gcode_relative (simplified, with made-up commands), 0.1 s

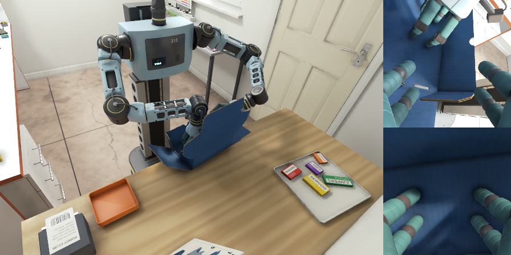R 419 -18 797, 0 0 -100, 0 100 0, 60, tips 18 -38 131, 19 38 131, -19 38 131, -19 -38 131. L 393 124 873, -28 -78 -55, -77 -16 62, 70, tips 19 43 131, 19 -44 131, -19 -43 131, -19 43 131. Base. Camera 982 -432 1513, -62 43 -66, 53 85 5

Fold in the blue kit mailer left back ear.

T1 G91 G1 X0.0 Y0.0 Z0.0 A0.0 B0.0 C0.0 S57.4
T2 G91 G1 X-0.3 Y-0.1 Z-0.8 A0.0 B0.0 C0.0 S80.7
